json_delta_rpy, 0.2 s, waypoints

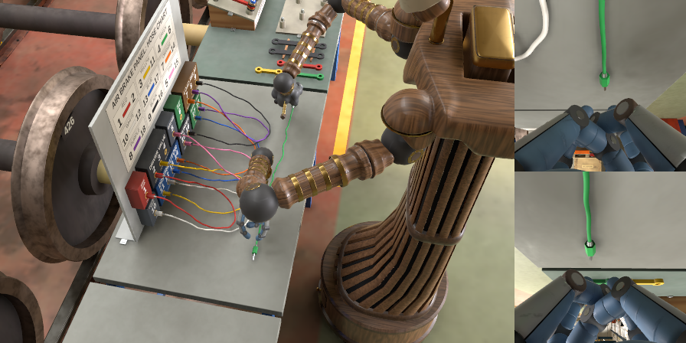R 536 -423 66, 2 -57 -82, 72 -56 41, 0, tips 0 28 136, -29 2 100, 0 27 178, -27 0 179. L 531 306 66, 1 57 -82, -71 -57 -40, 0, tips 0 -28 136, -29 -2 100, 0 -27 179, -27 0 179. Base. Camera 221 1337 1705, 17 -62 -77, -98 -22 -4

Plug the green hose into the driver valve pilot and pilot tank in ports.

{"right": {"position": {"x": -14.2, "y": -6.0, "z": -17.2}, "rotation": {"roll": 0.0, "pitch": 0.3, "yaw": -1.8}, "thumb": {"thumb_x": 0.0, "thumb_y": 6.9, "thumb_z": -14.8}, "index": {"index_x": 3.9, "index_y": -1.5, "index_z": 14.3}, "middle": {"middle_x": 0.0, "middle_y": -0.1, "middle_z": 0.0}, "ring": {"ring_x": 0.2, "ring_y": 0.3, "ring_z": 0.6}}, "left": {"position": {"x": -6.7, "y": 13.9, "z": -16.7}, "rotation": {"roll": 0.1, "pitch": 0.0, "yaw": 2.0}, "thumb": {"thumb_x": 0.0, "thumb_y": -6.6, "thumb_z": -13.6}, "index": {"index_x": 4.0, "index_y": 1.6, "index_z": 12.9}, "middle": {"middle_x": 0.0, "middle_y": 0.1, "middle_z": 0.0}, "ring": {"ring_x": -0.1, "ring_y": 0.0, "ring_z": 0.0}}, "base": {"forward": 0.2, "left": 0.1, "turn_left": 0.0}}
